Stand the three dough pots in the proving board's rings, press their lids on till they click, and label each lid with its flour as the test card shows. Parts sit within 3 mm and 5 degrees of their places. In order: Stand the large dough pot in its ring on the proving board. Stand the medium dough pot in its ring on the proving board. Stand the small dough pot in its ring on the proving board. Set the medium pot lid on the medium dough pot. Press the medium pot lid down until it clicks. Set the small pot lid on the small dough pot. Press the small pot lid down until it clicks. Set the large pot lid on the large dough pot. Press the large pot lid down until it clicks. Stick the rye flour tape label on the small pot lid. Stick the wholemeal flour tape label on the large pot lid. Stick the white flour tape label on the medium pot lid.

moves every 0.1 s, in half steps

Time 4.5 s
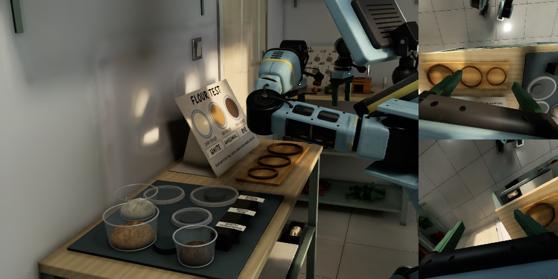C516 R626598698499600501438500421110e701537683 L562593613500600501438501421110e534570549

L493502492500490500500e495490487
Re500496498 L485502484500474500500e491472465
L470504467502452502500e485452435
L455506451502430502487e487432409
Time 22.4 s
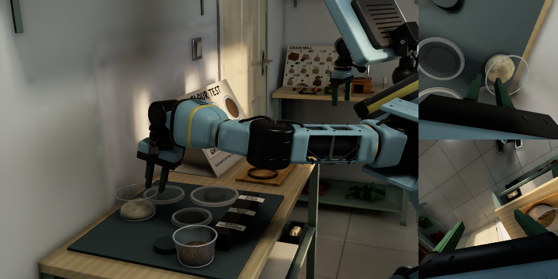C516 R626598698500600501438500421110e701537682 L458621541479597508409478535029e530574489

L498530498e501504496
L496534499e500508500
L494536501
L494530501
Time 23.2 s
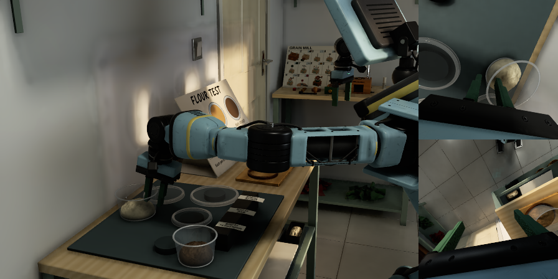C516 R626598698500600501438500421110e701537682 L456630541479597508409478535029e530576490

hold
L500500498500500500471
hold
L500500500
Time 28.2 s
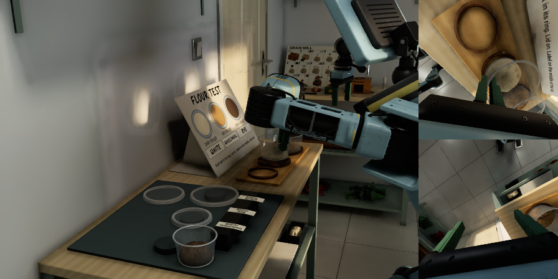C516 R626598698500600501438500421110e701537683 L557623631492598520462478590007e534567547

L500520502
L500520502
L500516500
L500512500
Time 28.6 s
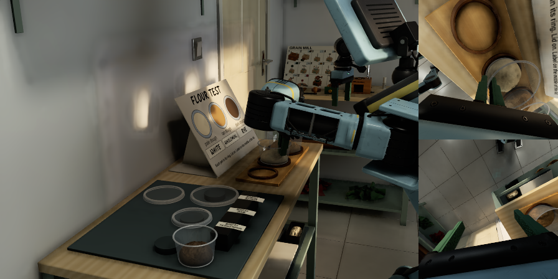C516 R626598698500600501438500421110e701537683 L557627631492597521462478590007e533569548

L500508500
L500506500500500500515e502494500
L500502500e502490500
Le500500500
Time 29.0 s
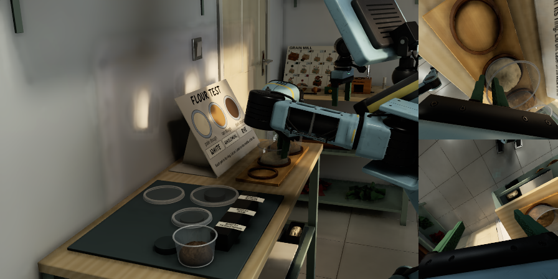C516 R626598698499600501438500421110e701537683 L557629631492597521462478590022e534568548

hold
hold
hold
hold
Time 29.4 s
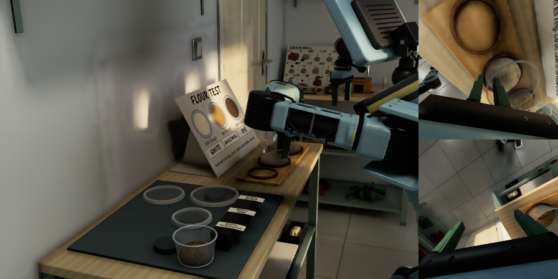C516 R626598698499600501438500421110e701538683 L557629631491597521462477590022e533569548

L500494500
L500488498
L501474494
L504462491
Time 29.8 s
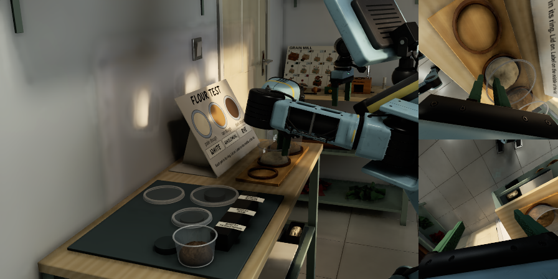C516 R626598698500600501438500421110e701538683 L557625630491597521462477590022e533568547

L505450489
L505444489
L505448489
L504458491
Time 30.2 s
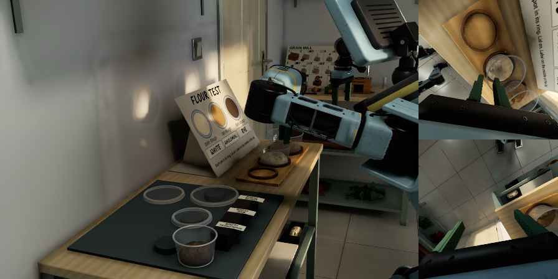C516 R626598698499600501438500421110e701538683 L558614628492597521462477590022e534562545

L502472492
L501482496
L500492498
hold
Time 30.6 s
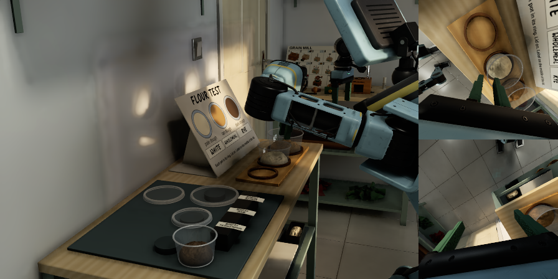C516 R626598698500600501438500421110e701538683 L559610627492597521462477590022e534560544

L500500500
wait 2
B502504507
B504511520
B506520534
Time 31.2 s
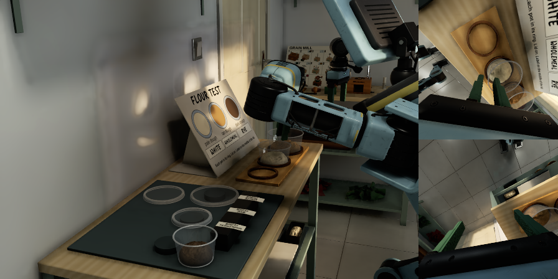C516 R618598696499600501441500419110e696538683 L554610622491597520459478588022e532560540

B507526545
B508531552
B509533555
B509531553
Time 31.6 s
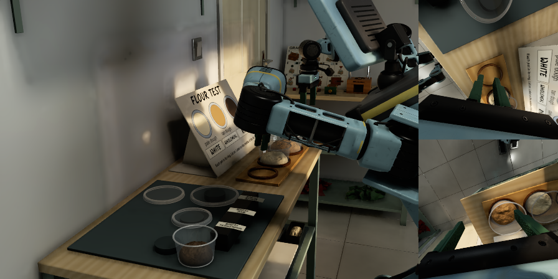C516 R585598678499600501454500411110e667538678 L533610595488597519445477581022e525560512

B508527548
B506522538
B504515526
B502507513
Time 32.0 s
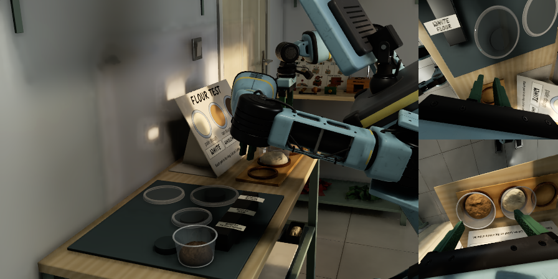C516 R566598663500600501464501407110e643538671 L522610575486597518437477575022e523560490

hold
hold
hold
hold
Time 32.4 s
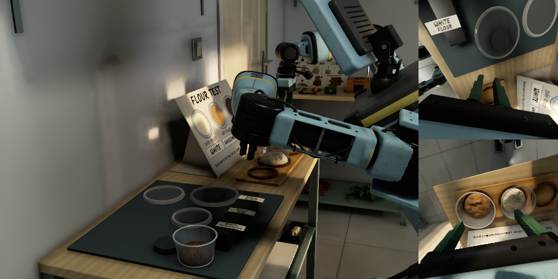C516 R566598664499600501464500407110e643538671 L522610576486597518438477575022e523560489

hold
hold
hold
L496500489500502500500
L491500476500504500503
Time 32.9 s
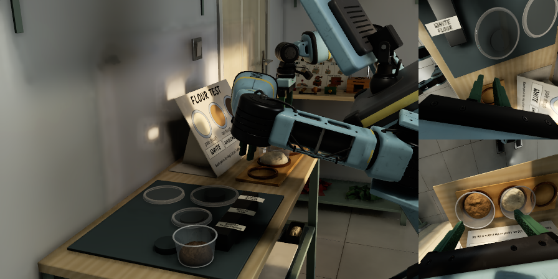C516 R566598664499600501464500407110e643538671 L522610575486597518438478575022e523560488

L484498451500510500500
L476498429500514500504
L468498411498518500500
L464498400498520500503
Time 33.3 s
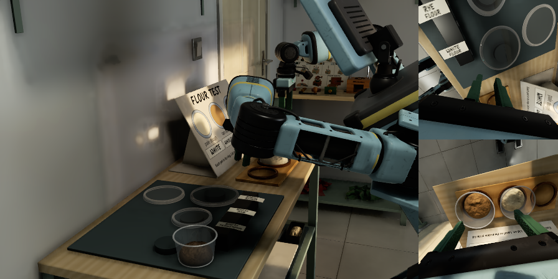C516 R566598664499600501464500407110e643538671 L517610561488597518445478581027e523563474

L463498396498520498500
L464498394498520498500e524512401
L463498396498522500500
L463496396500522500500
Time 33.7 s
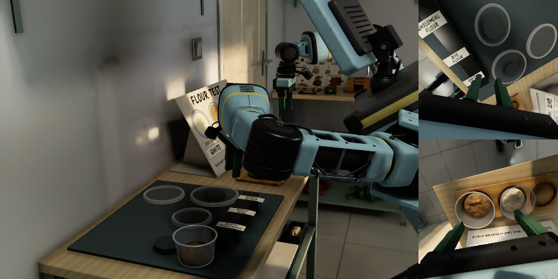C516 R566598664499600501464500407110e643538671 L509609538491598519459479588030e527566452

L463498396500522500500
L463498396500522500500
L463498396500522500500
L463496396500522500500
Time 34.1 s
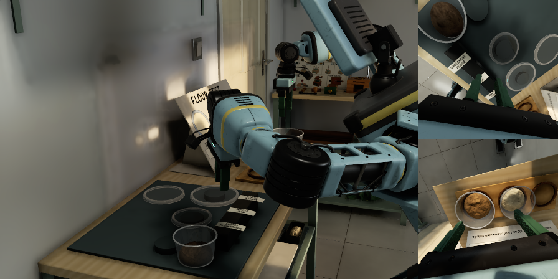C516 R566598664499600501464500407110e643538671 L502609516495598521474478594030e536572435

L461496395498522500500e540510447
L461498397500522502500e539510453
L461498395500522502500e538512457
L463498396500520500500e532510466
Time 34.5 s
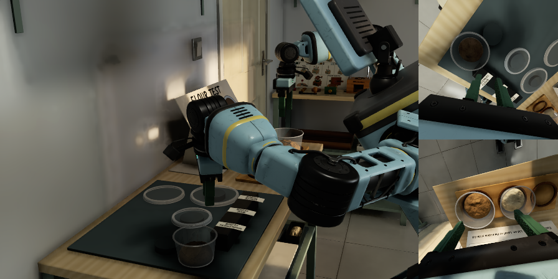C516 R566598664499600501464500407110e643538671 L494608493498598522489478597030e545574425

L464500402500520500500
L468506413500518500500
L474518433500514500500
L483530457500510502500
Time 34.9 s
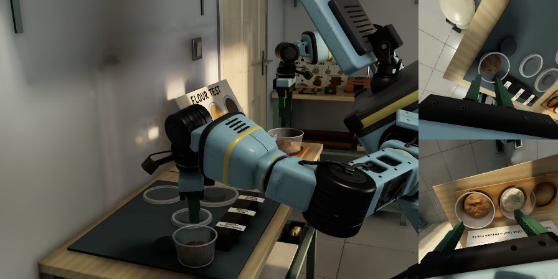C516 R566598664499600501464500407110e642538671 L487610474501597523502477597030e549576420

L491540484
L496542501500502500500
L499530506
L501518504
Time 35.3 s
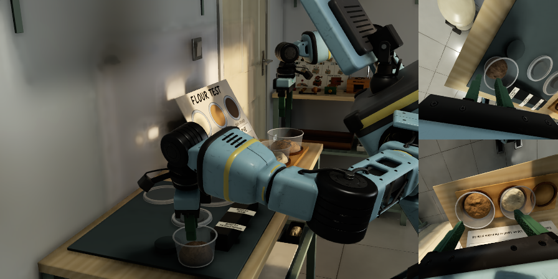C516 R566598664499600501464500407110e642538671 L486618473501597523505477597030e550578419

L502510502
hold
L500500500
hold
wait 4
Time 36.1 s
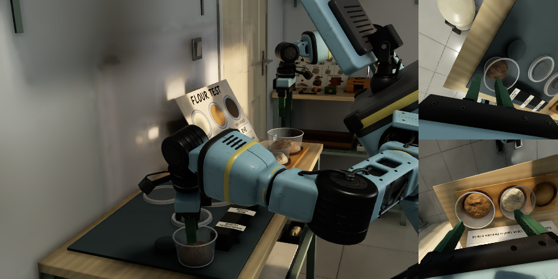C516 R566598664499600501464500407110e642538671 L486619473501597523504477597030e550579419

hold
L500504498
L500508498
L501516496
L500524498
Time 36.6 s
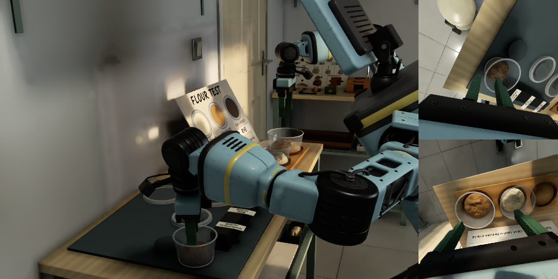C516 R566598664499600501464500407110e642538671 L486620472501597523504477597030e550579419

L502532500
L502536502
L501534504
L501526506
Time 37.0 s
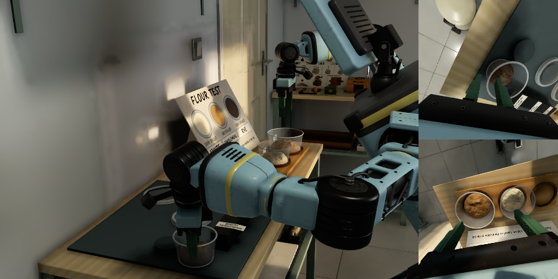C516 R566598664499600501464500407110e642538671 L487628473501597523504477597030e551581418

L501518506
L499510504
L500506502
L500502500
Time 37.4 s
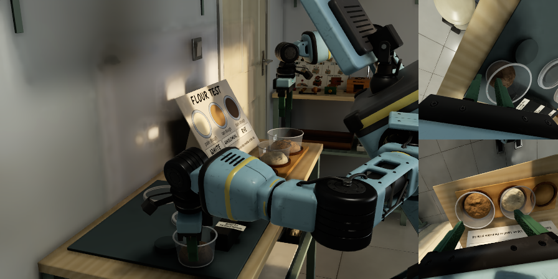C516 R566598664499600501464500407110e642538671 L486630474501597523505477597030e550581419

hold
L500500500500500500470
L500500500
hold
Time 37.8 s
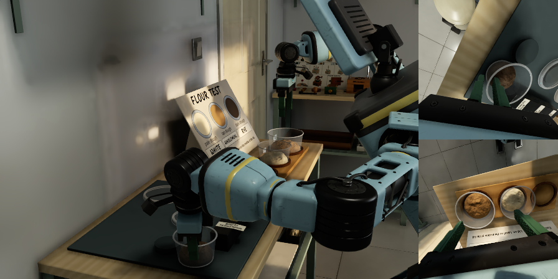C516 R566598664499600501464500407110e642538671 L487631474501597523504477597013e551581419

hold
hold
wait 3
L500492500
L500484500
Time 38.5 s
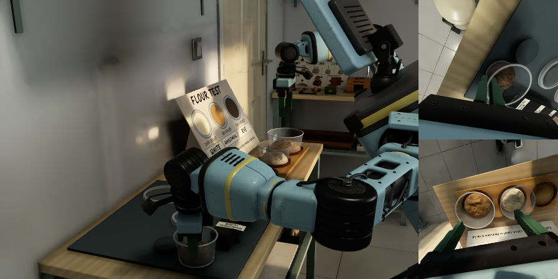C516 R566598664499600501464500407110e642538671 L487630473501597522504478597007e550581419

L500468500
L500456502
L495448511500498500500e490482506
L493448525500494500500
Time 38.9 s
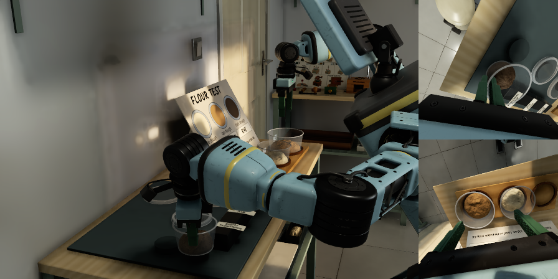C516 R566598664499600501464500407110e642537671 L486622474501597522504477597007e549579420

L490454547500490500500
L485464568500488500500
L485472587500484500500
Re500500498 L489480600500482500500e456480554
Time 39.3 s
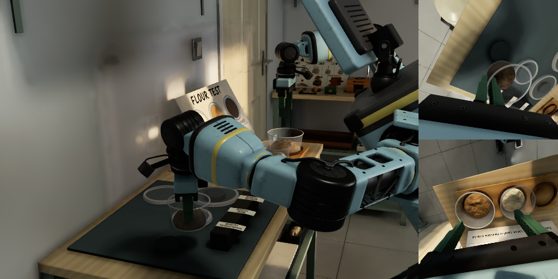C516 R566598664499600501464500407110e642537671 L483614488499598522495478597007e542576427

L502488603500484500500e460478553
L517492600500488500500
L534496597502490500500
L546500598502492500500
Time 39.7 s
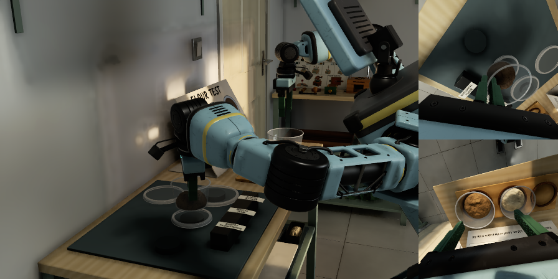C516 R566598664499600501464500407110e642537671 L486612510497598522485478596007e534573438

L551504597502492500500
L550504599500492500500
L549502597500492500500e473486560
L551502597502492500500e476480562
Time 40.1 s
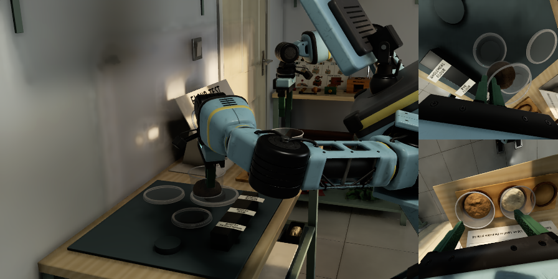C516 R566598664499600501464500407110e642537671 L497613531495598521479479595007e528571449

L551502597502492500500
L551502597500492498500
L551502595500494500500
L555504594502494500500
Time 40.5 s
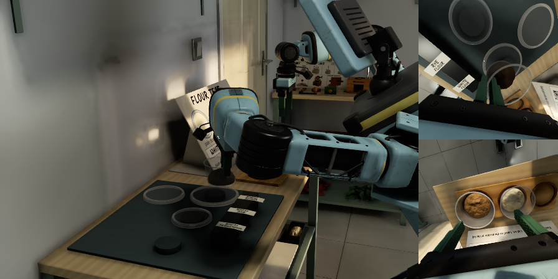C516 R566598664499600501464500407110e643538671 L507614553494598521474479594007e523568465

L558504590502494500500
L560504591502492500500
L562504589502494500500e499484588
L565504588502494500500
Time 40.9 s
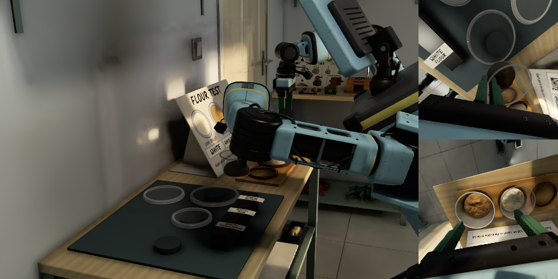C516 R566598664499600501464500407110e642538671 L520615572493598521469478592007e521565484

L565504588500494500500
L565508588500494500500
L565504588502494500500
L562506583502494500500
